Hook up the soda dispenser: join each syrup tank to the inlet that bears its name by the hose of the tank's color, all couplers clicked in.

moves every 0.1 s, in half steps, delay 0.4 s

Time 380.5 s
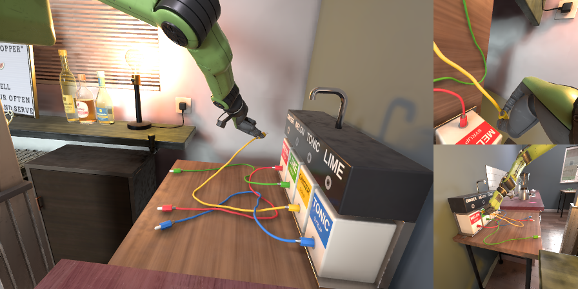C520 R537560438586551501479534591004t517533623i516559625m506545562r490543556e482483360

R525500516457540506500
R526484505456536513500t502528488
R520470497458534518500
R512460491461532526500
R505454492464530529500
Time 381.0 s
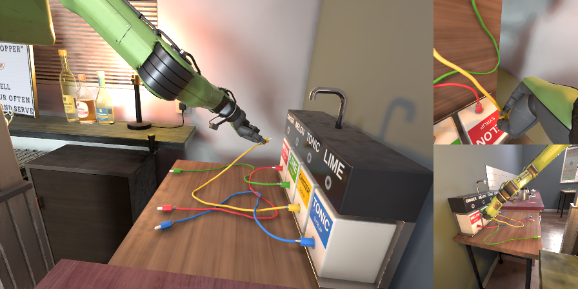C520 R540565437586538466509554584004t517533623i516559625m506545562r490543556e470510372

R503454492471524530500
R512462493480518525500
R523472493488512520500
R529484493495506510500
R528492494500502504500
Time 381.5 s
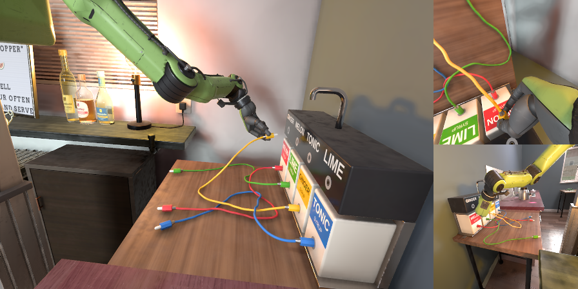C520 R544558436564533430516583554004t517533623i516559625m506545562r490543556e470513399

R518498495
hold
hold
hold
hold
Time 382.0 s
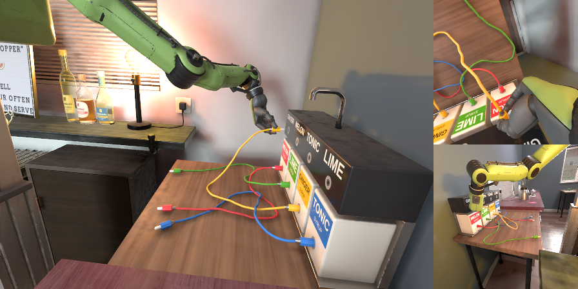C520 R549552434552534422508589544004t517533623i516559625m506545562r490543556e474505412

hold
R505500502498498507500
R510500503497498514500
R508498503497498514500
R505500502
R504500500
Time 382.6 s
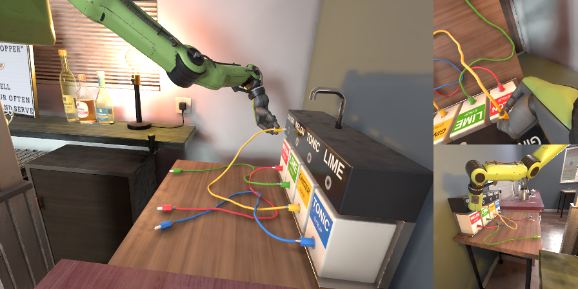C520 R550552434552534422508589544004t517533623i516559625m506545562r490543556e475505412

R506498498502500499500
R507498497
R510500498502500499500t501528488
R506500500502500499500
R504498500
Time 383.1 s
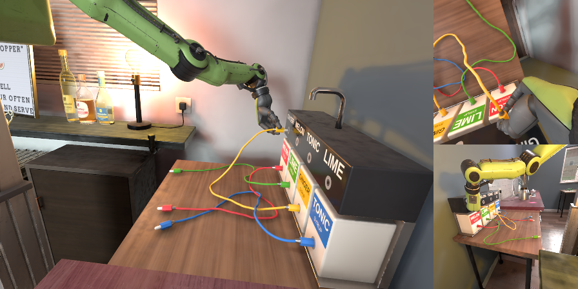C520 R551552435551537422500590543004t517533623i516559625m506545562r490543556e476501417

hold
hold
R506500500t502532485i506468483
R512498498502500499500t502533484
R518498497504500499500i506467482
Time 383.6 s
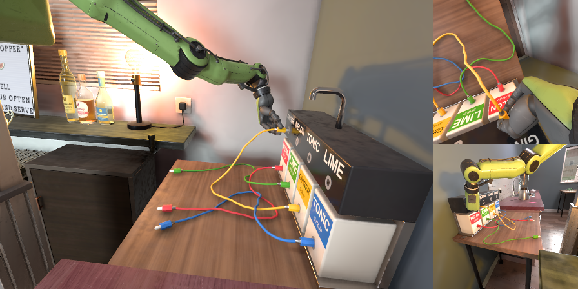C520 R553552434551538422501590544004t517533623i516559625m506545562r490543556e476500418

R524496495504500499500
R526496494504500500500
R528494496506500500500
R529496497t501532485
R528496496506498498500
R528494494503498497500
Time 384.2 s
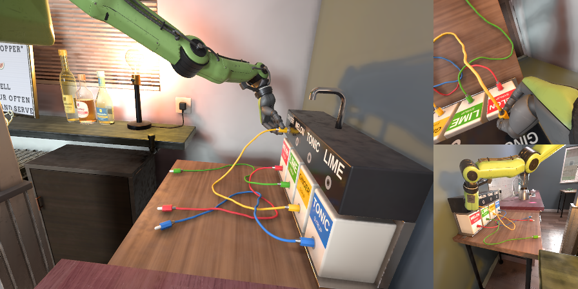C520 R554552434550539423501589546004t518534623i517559625m506545562r490543556e477497419

R526490490501498497500
R527492487
R528496489
hold
R526494490
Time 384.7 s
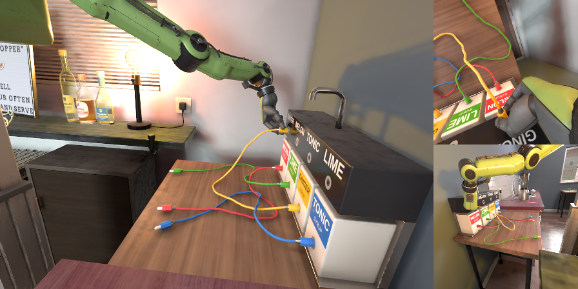C520 R555552435550541424500588548003t521534623i517560625m506545562r490543556e478495421

R517498494499500496500
R505500496497500497500
R499502496
R496502495497500497500
hold
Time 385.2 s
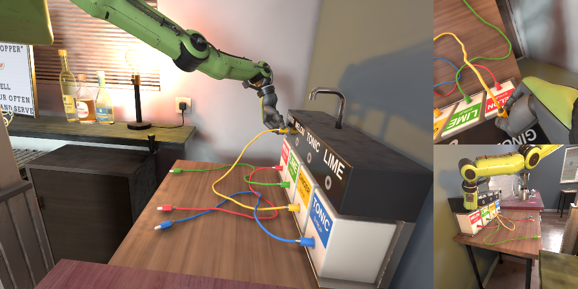C520 R555552435550541424500588547003t522535623i517560625m506545562r490543556e478495421

R499500496
Rt502532484
R499498498
hold
R503498497
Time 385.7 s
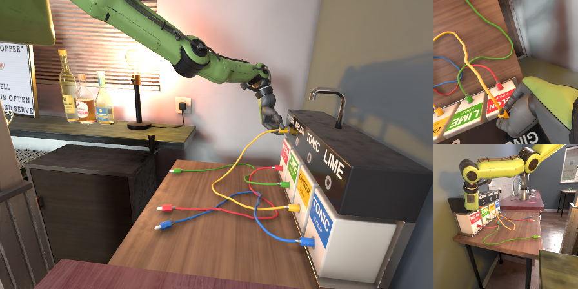C520 R554552434550539423501589545003t518534623i516560625m506545562r490543556e477499418

R507496495
R511494496
R516494496502500499500
R516494496
hold
hold
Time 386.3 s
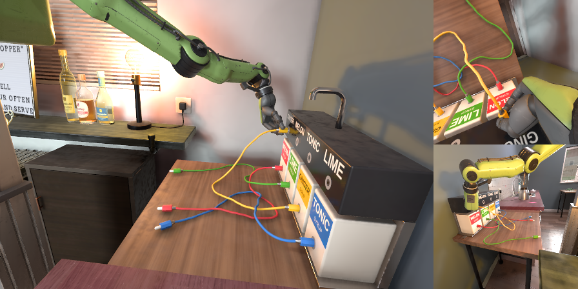C520 R555552434550539423501589545003t519534623i516560625m506545562r490543556e477498419

R517494494
R521494492502498499500
hold
R519496493503500497500
R521492492
R520490490501500497500
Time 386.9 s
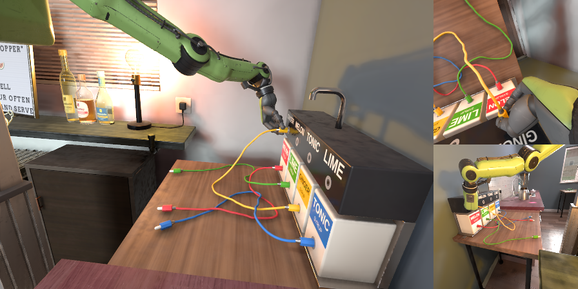C520 R555552434550539423501589546003t520535623i517560625m506545562r490543556e477497420

R519492488
R519496488
hold
R518494491
hold
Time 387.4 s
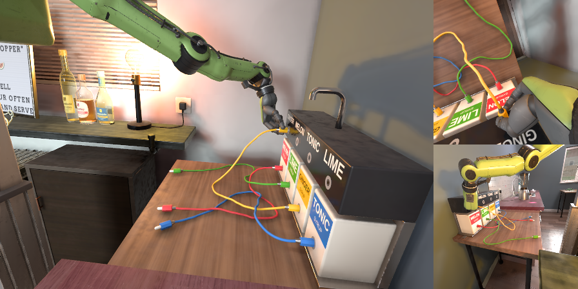C520 R555552434550540423500589546003t521535623i517561625m506545562r490543556e478497420

hold
R521494488
R525492486
R525492488
R524494489503500497500
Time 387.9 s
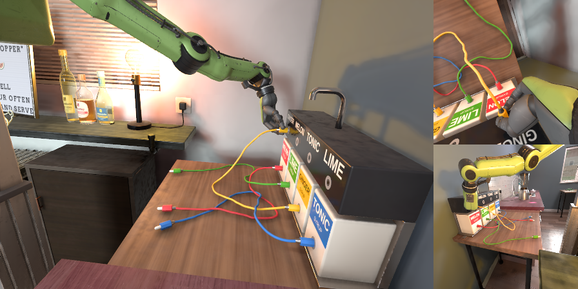C520 R555552434550540423500589546003t521535623i517561625m506545562r490543556e478496420

R518492491
R519490488
R519492488
R519496488501498497500
hold
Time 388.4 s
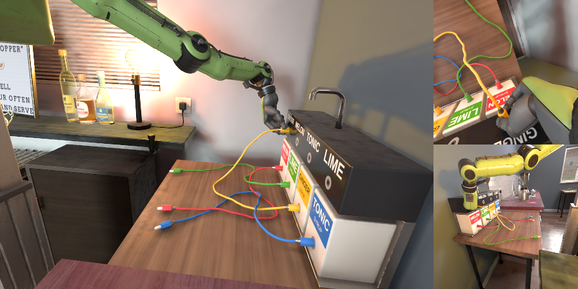C520 R556552434550540423500588547003t520535623i517561625m506545562r490543556e478496420

R519494488
R520494490
hold
hold
R509498495500500496500
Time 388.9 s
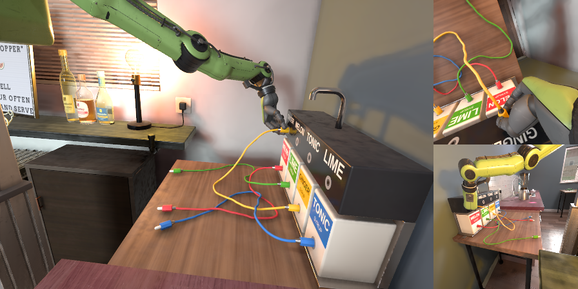C520 R556552434550540423500589546003t520535623i517561625m506545562r490543556e478496420

R501500497499500496500
R496502500
R491502499497500499500
hold
hold
R494500500
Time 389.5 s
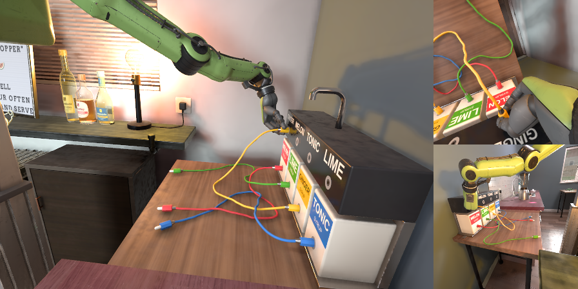C520 R556552434550539423501589546003t518535623i517561625m506545562r490543556e478497419

hold
Rt503524490i505473488
R496500500t501509497i501490497
Rt500499500i500501500
Rt500498500i500502500
Rt500498500i500503500
Rt501497500i501504500
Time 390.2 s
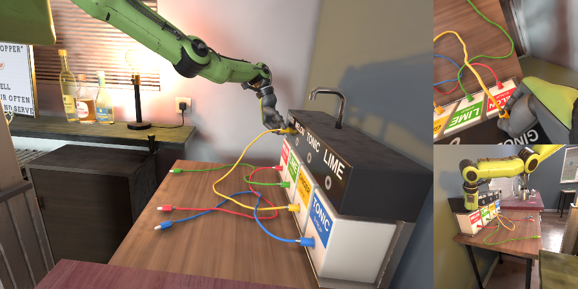C520 R555552434551538423501589545004t517534623i515560625m506545562r490543556e477498418

Rt500492500i500507500m500499505r500498504
Rt499493501m500499506r500497506
Rm500500506r500497507
Rt499498501m500500506r500499506
R497498503m500500506
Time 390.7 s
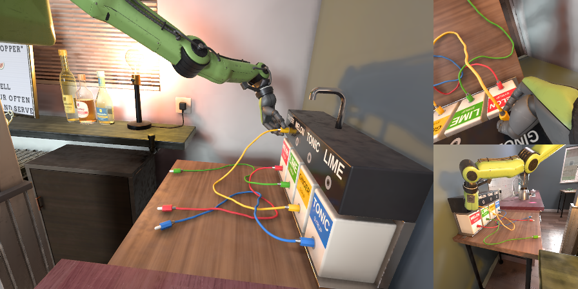C520 R555552434551538423501589545009t516531623i516564625m506545562r490543556e477499418

R491488521504502500500m500499504r500500503
R483478539508506499500m500500502
R471474543514520492500m500500501
R464478535517534489500
R460484524518544487500
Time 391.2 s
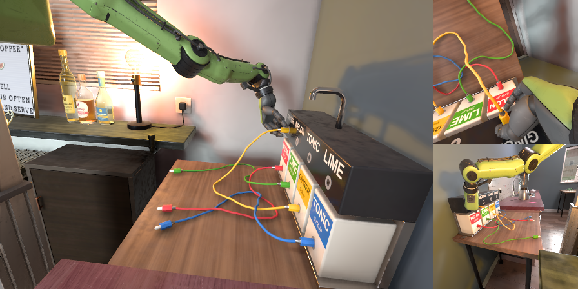C520 R554552434551538423501589545019t515523624i515570625m507544572r490540565e477499419

R460490518518546485500
R456498513518550485500
R452506508516550485500
R443516502512552487500
R435528499508552488500
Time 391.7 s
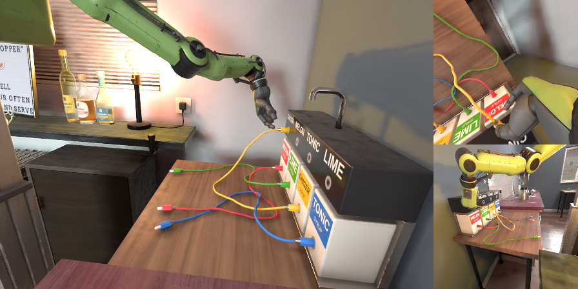C520 R546547443534546418521582554019t515523625i515570625m507543574r490540566e475500420

R427542494503550492500
R422552487500546494500
R427552483496538495500
R437548481493528498500
R450540481493520503500
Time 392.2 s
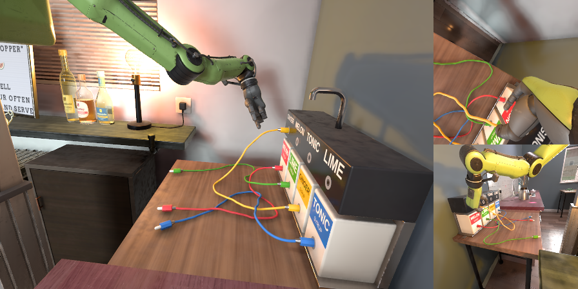C520 R530551444502553415553571546019t515523625i515570625m507543574r490540566e471506418

R459534483493514503500
R477518491
R490506497
hold
hold
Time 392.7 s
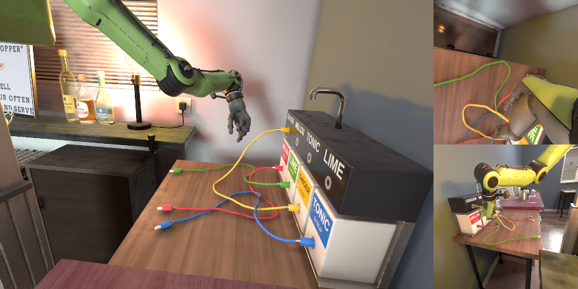C520 R514562440481550415564572527019t515523625i515570625m507543574r490540566e466513416

R501498502
R501488502e501486502
R500472500e501470502
R500458500e500456500
R499456498e500454500
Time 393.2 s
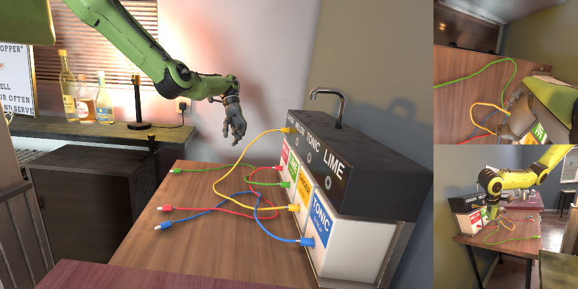C520 R511565439478548415565572524019t515523625i515570625m507543574r490540566e465514415

R499462498e500460500
R498478501e500476500
R498492501
hold
hold
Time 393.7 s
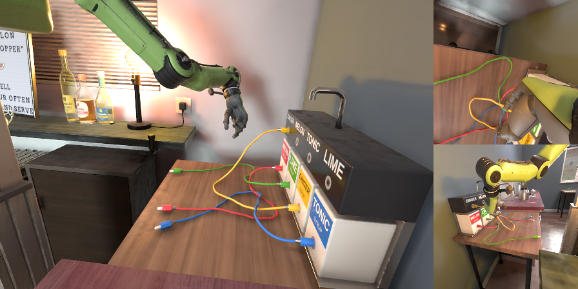C520 R511556439478548415565572524019t515523625i515570625m507543574r490540566e465507415

hold
hold
B500500496
B500500485
B500500468
R501500497500502500500 B500500452
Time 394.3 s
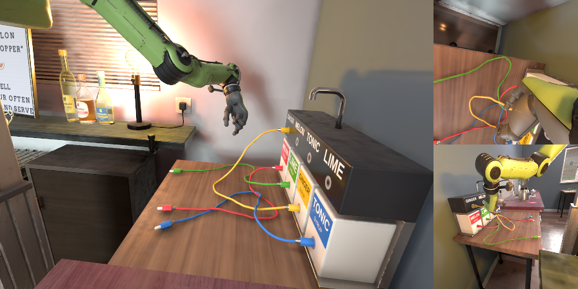C520 R511555439478548415565572524019t515523625i515570625m507543574r490540566e465504415

R502500495 B500500440
B500500432
R501500497 B500500426
B500500425
B500500427
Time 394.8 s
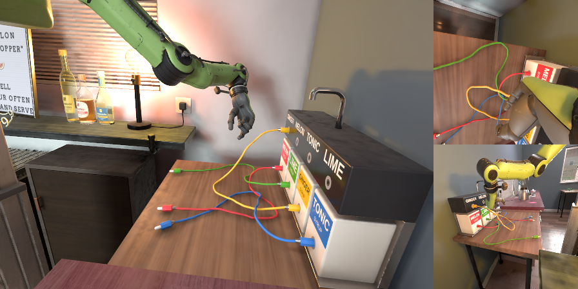C520 R516554420467548418567572515019t515523625i515570625m507543574r490540566e468504403

B500500432
B500500440
B500500452
R499498503 B500500466
R498498505 B500500482
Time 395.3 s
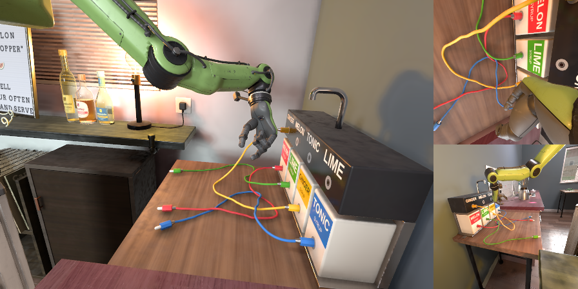C520 R520555383449548429569572499019t515523625i515570625m507543574r490540566e469504380

hold
hold
hold
R500500500
hold
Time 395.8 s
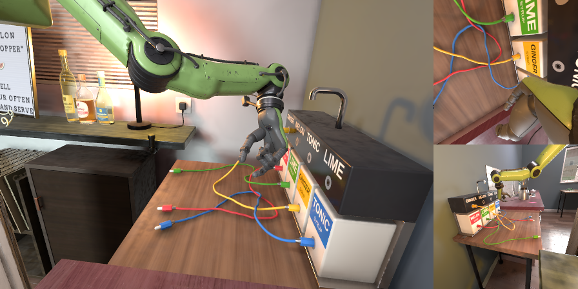C520 R517554363440548436568572490019t515523625i515570625m507543574r490540566e466504364

hold
R500502500500502500500t500501500
R497510499499510496500t500504499i500497499
R493520498497522493500t501511498i501490498m500500498r500500498
R481530501495534491500t500503500i500498500m499500500r501500500
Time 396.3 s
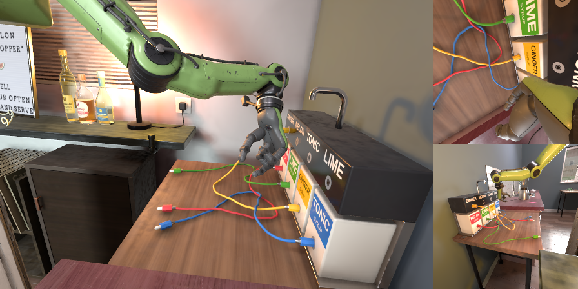C520 R518554363440548436568572490019t515523625i515570625m507543574r490540566e466504364

R471536507491542493500t501509498i501492498m500500499r500500498
R461542511488548492500t499495501i499503501m500500502r500500501
R464544512486552490500i499503501
R482548505487552483500
R505550496490548474500
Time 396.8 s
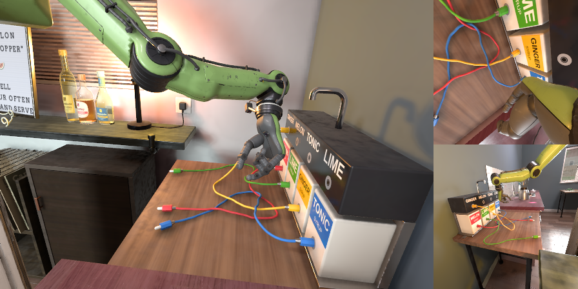C520 R515559364432549446568569476009t516530624i516565625m506543573r490540565e466503366

R512556491490544469500
R500558496490544469500
R466556511484546480500
R429550527478548493500
R402540535472546504500
